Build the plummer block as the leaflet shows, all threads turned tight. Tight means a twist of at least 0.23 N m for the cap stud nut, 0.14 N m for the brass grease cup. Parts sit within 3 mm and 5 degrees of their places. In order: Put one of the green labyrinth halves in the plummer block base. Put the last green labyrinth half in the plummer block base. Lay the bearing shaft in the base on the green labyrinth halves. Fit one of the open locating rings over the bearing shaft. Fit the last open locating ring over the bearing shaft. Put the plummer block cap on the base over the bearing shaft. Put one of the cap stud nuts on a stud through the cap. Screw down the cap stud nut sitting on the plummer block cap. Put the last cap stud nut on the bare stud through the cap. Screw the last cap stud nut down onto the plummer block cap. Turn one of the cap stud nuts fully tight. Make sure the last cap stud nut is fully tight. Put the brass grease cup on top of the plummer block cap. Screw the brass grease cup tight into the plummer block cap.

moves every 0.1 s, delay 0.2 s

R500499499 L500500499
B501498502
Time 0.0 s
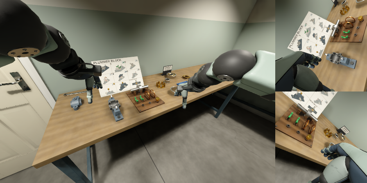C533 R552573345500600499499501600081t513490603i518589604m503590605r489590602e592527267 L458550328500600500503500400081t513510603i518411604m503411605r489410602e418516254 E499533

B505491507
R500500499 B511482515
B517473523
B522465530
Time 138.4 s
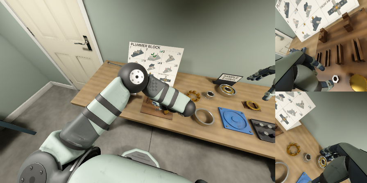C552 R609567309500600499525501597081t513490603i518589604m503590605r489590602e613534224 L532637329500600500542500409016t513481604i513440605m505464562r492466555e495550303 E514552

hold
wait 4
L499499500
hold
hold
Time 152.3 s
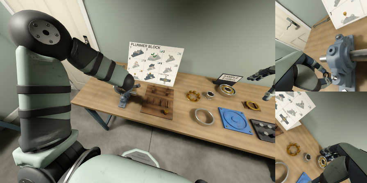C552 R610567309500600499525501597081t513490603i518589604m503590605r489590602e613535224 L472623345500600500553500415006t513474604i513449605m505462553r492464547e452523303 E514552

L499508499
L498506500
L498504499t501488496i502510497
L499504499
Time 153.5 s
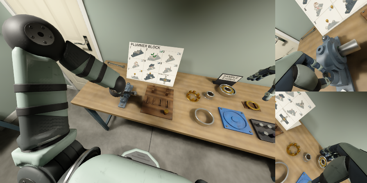C552 R610567309499600499525501597081t513490603i518589604m503590605r489590602e613535224 L472629346500600500524500403005t513473604i513449605m505462553r492464547e445525305 E514552

L500501499500548499500e474499490
L499500499501550499500e481503496
L499500499501553499500
L499500500500558499500t500482494i503518493
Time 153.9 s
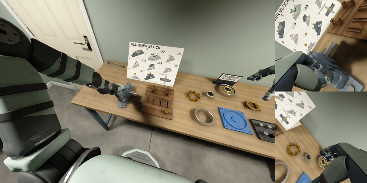C552 R610567309500600499524501597081t513490603i518589604m503590605r489590602e613534224 L472629346500600500449500414005t514473604i513449605m505462553r492464547e431522299 E514552

L499499500500546499500t500491497i502509497
L499500499500522500500t500499500i500499500
L499500499t500501500
L499500499500499500500t499501500
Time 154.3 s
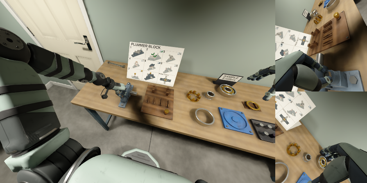C552 R610567309500600499525501597081t513490603i518589604m503590605r489590602e614534224 L472629345501600500406501465005t515473604i513449605m505462553r492464547e424527301 E514552

L499500499500484500500t499501500i500500499
L499501499500462501500t500501500i500499500
L500500498500449501500t500504500i500496500
L500500498500447501500e524487496
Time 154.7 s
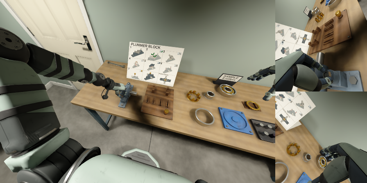C552 R610567309500600499525501597081t513490603i518589604m503590605r489590602e613534224 L472629345501600500409500458008t515475604i513447606m505462553r492464547e424527301 E514552

L500500499500450500500t500502500i500497500e522494503
L499499500500453500500e536495505
L499500500500455500500t499500500m500501504r500501504
L499501499500454501500m500500505r500502505
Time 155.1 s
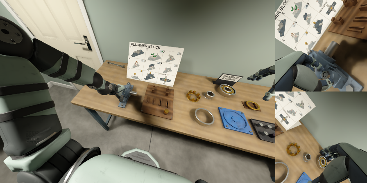C552 R610567309500600499525501597081t513490603i518589604m503590605r489590602e613535224 L472629345500600500467500405013t515478604i513443606m505462553r492464547e432522299 E514552

L500500499500452501500t498500500m500500506r500502507
L499499499500450501500t499498500i500503500m500500507r500501506
L498499500500445500500t499496500i500506500
L498500500501447500500
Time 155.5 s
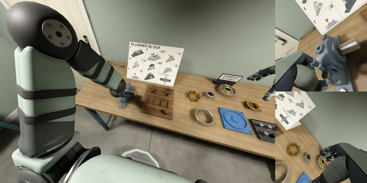C552 R610567309500600499525501597081t513490603i518589604m503590605r489590602e613534224 L472629345500600500533500406013t513478604i513442606m505463558r492466553e457520299 E514552

L498500500501467500500t500496500
L498500499500494500500t500495499i501507498
L498499499500526500500t501488496i502513495m500500497r500500498e486493499
L498499499500548499500t501483494i503518493
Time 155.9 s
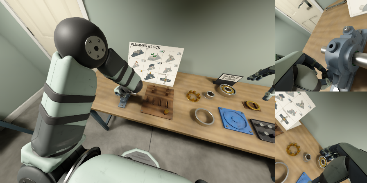C552 R610567309500600499525501597081t513490603i518589604m503590605r489590602e613534224 L472629345500600500579500439007t513475604i513447606m505463562r492466555e472525299 E514552

L498499498500553499500t501484495i503515494r500500497
L499499499500550499500t501483494i503517493m500500497e454491500
L499499499500548499500t501483494i503518493r500500498e448494500
L499499499501547499500i502517493m500500497r500500498e452497498
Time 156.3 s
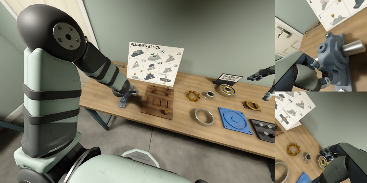C552 R610567308500600499524501597081t513490603i518589604m503590605r489590602e613534224 L472629345500600500528500404005t514473604i514449605m505463560r492466553e461521299 E514552

L499499499501546499500t500485495i502516494m500500497r500500498e464499497
L499498499500549499500t500486495i501515494r500500498e472503500
L499497499500552499500t500487496i502515495m500500498r500500498
L499497500500556498500t500488496i502514495m500500498r500500498e466516511
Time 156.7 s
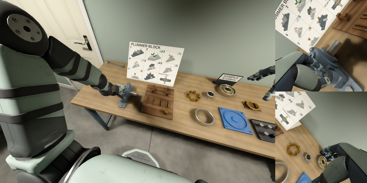C552 R610567308500600499524501597081t513490603i518589604m503590605r489590602e613534224 L472629345499600500471500404005t514473604i513449605m505463557r492466551e444518298 E514552

L499498500500560498500i502513495m500500498r500499498
L498498500501548499500t500494498i501506498m500500499r500500499
L498497499501524499500t500499500i500499500m500500501r500500501
L499498499t499501500
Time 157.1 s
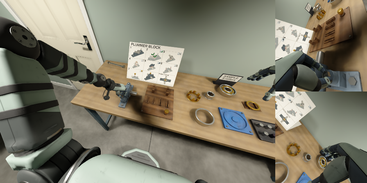C552 R610567308500600499525501597081t513490603i518589604m503590605r489590602e614534224 L472630345500600499407500463005t514473604i513448605m506463554r492466548e432524301 E514552

L499498499500499500500t499501500
L499499499500487500500t499501500i500500499
L500500499500468500500t500501500i500499500
L500500499499454501500t500503500i500497500
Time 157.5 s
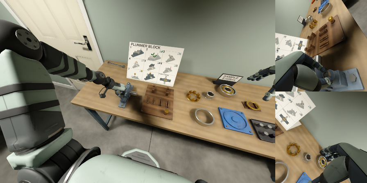C552 R610567308500600499525501597081t513490603i518589604m503590605r489590602e613535224 L472629345500600500404500471008t514475604i513446606m506463555r492466550e431526303 E514552

L500500498499449501500
L500500499500450501500t499497500i500503500m500501508r500500506e537486492
L500501499500452501500t500493498i501507498m500501507r500500505e534492495
L499500500501459500500t500485496i502515496m500500503r500500502e525497499
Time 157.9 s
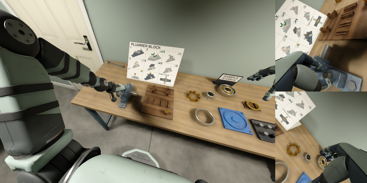C552 R610567309500600499525501597081t513490603i518589604m503590605r489590602e614535224 L472630345500600499441499419011t513477604i513444605m506463555r492466550e437521299 E514552

L498499500501476500500t501481494i503519493m500500498r500500498
L498499500500498500500t502483494
L498499499500521500500t503482494m500500497r500500498e486501501
L498499499500538499500r500500498e477503502
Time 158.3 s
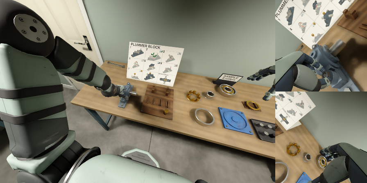C552 R610567309500600499525501597081t513490603i518589604m503590605r489590602e613534224 L472629345500600500483500402004t512473604i513448605m506464559r492466552e447518298 E514552

L498498500500548499500m500500497r500500498
L499498500500554499500r500500498
L499498500501557498500
L499498500501556498500t500486495i502514495m500500498r500500498
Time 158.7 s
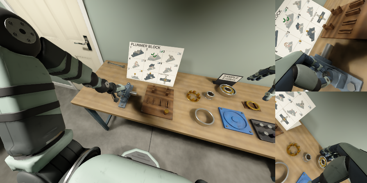C552 R610567309500600499524501597081t513490603i518589604m503590605r489590602e613534224 L472630345499600499434499425004t514473604i513448605m506464556r492466550e438520299 E514552

L499498500501538499500t500494498i501506498m500500499r500500499
L499498500500516500500t499500500i500500499m500500501r500500501
L499498499t499501500i500499500
Lt499501500
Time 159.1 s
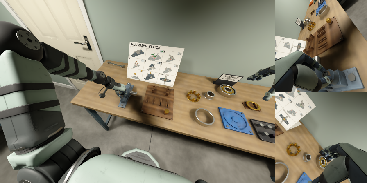C552 R610567309500600499525501597081t513490603i518589604m503590605r489590602e613534223 L472630345500600500402500480005t515473604i513448605m506464554r492466548e430527303 E514552

Lt499501500i500499500
Lt500502500i500499500
Li500498500
Li500499500
Lt499502500m500500502r500500501
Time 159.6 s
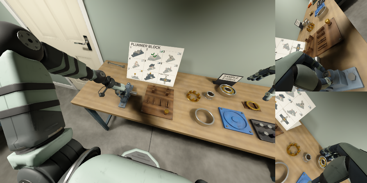C552 R610567309500600499525501597081t513490603i518589604m503590605r489590602e613534224 L472629345500600500402500480009t514475604i513445605m506464556r492466550e430527304 E514552

L500500498m500500504r500500503
Lt499502500i500499500r500500504
Lm499500504r500500504
Lt499501500m499500502
Lm500500502
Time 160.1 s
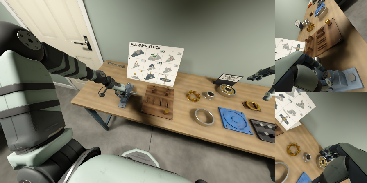C552 R610567309500600499525501597081t513490603i518589604m503590605r489590602e613534224 L472629345500600500402500480011t513478604i513444605m506464560r492466553e431527304 E514552

L499499499500492500500m500499501
L499500499500473500500m500499501r500500501
L500500499500455500500
L500500498500448501500
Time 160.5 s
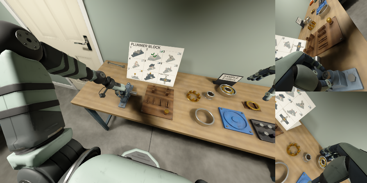C552 R610567308500600499525501597081t513490603i518589604m503590605r489590602e613534223 L472630345500600499404500471012t513478604i513443605m505464562r492466555e430527303 E514552

L499499498500449501500
L500500499500451501500e539487493
L500501500500453500500e535494498
L499500500501453500500e532500502
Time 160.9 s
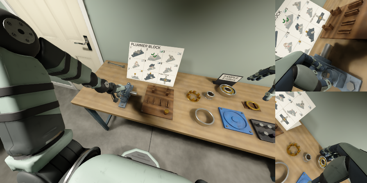C552 R610567309500600499525501597081t513490603i518589604m503590605r489590602e613534224 L472630345500600499447499415013t513478604i513443605m505463562r492466556e437520299 E514552

L498499500500453501500e544502502
L498499500500451501500
L499500500500449501500i500499500
L499500500501447501500t500496500i500503500
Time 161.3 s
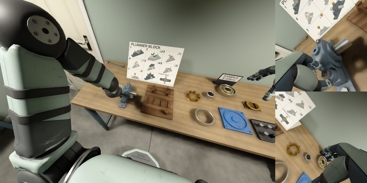C552 R610567309500600499525501597081t513490603i518589604m503590605r489590602e613535224 L472630345500600499512499401013t513478604i513443605m505463562r492466556e453519298 E514552

L498500500501447501500t500495500i500504500
L498500499500462500500
L498500499i500504500
L498499499500514500500t500494499i500506499r500500499
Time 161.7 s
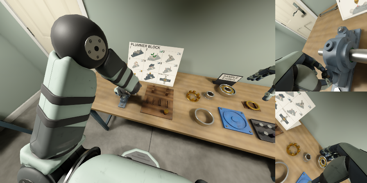C552 R610567309500600499525501597081t513490603i518589604m503590605r489590602e613535224 L472630345500600500575501434008t513475604i513445605m505463562r492466556e472523298 E514552

L498499499500541499500t502481493i503518493m500500498r500500498
L498499498500553499500t503470486i505527486m500500497
L499499499501551499500t503474488i505524488r500500497
L499499500501548499500t502477490i504523490m500500497e448493504
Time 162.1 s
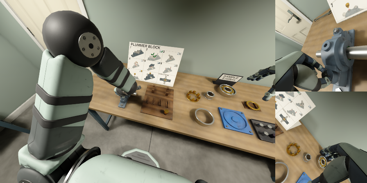C552 R610567308500600499524501597081t513490603i518589604m503590605r489590602e613534224 L472630345500600499552500415004t514472604i513448605m505463561r492466554e470522297 E514552

L499499499500547499500t501479491i503521491r500500498e449495502
L499499499500547499500t501480492i504520492m500500497r500500498e460498500
L500498499501547499500t501484494i502517494r500500498e464502502
L501498499501549499500t503485495i498516494m500500497r500500498
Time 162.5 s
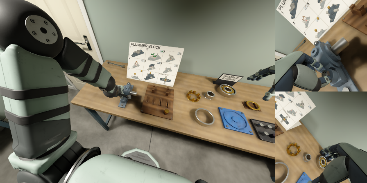C552 R610567309500600499524501597081t513490603i518589604m503590605r489590602e613534224 L472630345500600500486500401003t513471604i516448605m505463558r492466552e452518297 E514552

L501497500500551499500t506486495r500500498
L500497500500555499500t506486496i499514495m500500498r500500498
L500498499501556499500t504490497i501510497
L500498499501539499500t499496499i501504499r500500501
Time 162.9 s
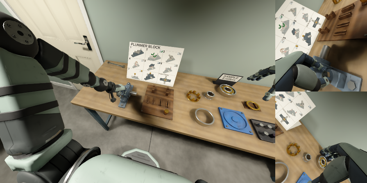C552 R610567309500600499524501597081t513490603i518589604m503590605r489590602e613535224 L472630345500600499425499434004t512472604i514448605m505463555r492466549e435521299 E514552

Lt496500500i502500500m500500501
L500498498500502500500i501500500
L500498498500496500500t497500499i501499499
L500500498500477500500t498500499i500499500
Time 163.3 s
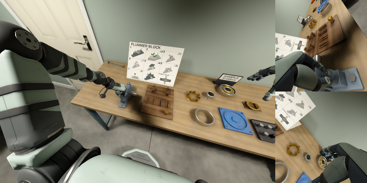C552 R610567308500600499525501597081t513490603i518589604m503590605r489590602e613534223 L472630345500600500404500473007t513474605i514447606m505463554r492466550e430526303 E514552

L500501499500456500500t499502499i500498500
L500500498500446501500t500503499i500497500
L499500498499446501500i500499500e529485492
L500500499500449501500t501503500i499499500m500500503r500500502e524492497
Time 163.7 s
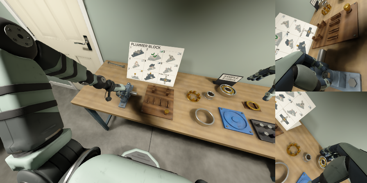C552 R610567308500600499525501597081t513490603i518589604m503590605r489590602e614534224 L472630345500600500423500436009t510475604i515445605m505463555r492466550e432524300 E514552

L499500500500453500500t501502501m500500504r500500503e525498502
L498499500500456500500e543498501
L498500500500455501500i499500500m500500503r500500503
L499500500500453501500t501500500m500500503
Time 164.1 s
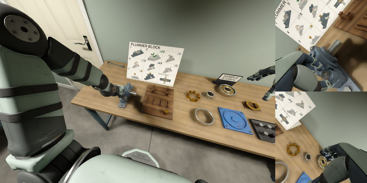C552 R610567309500600499525501597081t513490603i518589604m503590605r489590602e613535224 L472630345500600499483500401013t511479604i514444605m505463558r492466552e442520299 E514552

L500500499500449501500t501497500i499502500m500500503r500500502
L498500499500444501500t501494500i499504500
L498500500501450501500t501495500i500505500
L498500500501472500500i500504499
